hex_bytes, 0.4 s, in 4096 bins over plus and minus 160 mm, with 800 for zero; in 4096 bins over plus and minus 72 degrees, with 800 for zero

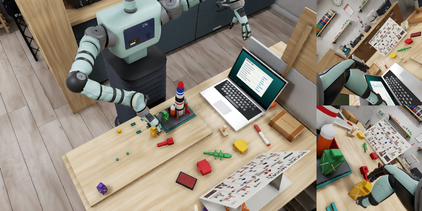R -44 1170 729, 2 100 -2, 77 -3 -64, 51, tips 13 7 105, 17 71 106, 3 71 106. L 366 814 1044, 0 100 0, -56 0 83, 81, tips 13 10 103, 18 -89 104, 3 -90 105. Base. Camera 1254, -2 80 60, 100 2 0

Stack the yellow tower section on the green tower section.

8037FF86E800800800D768008968017FD76A80080077F802800800800800800800000800800800800800800800800800800800800
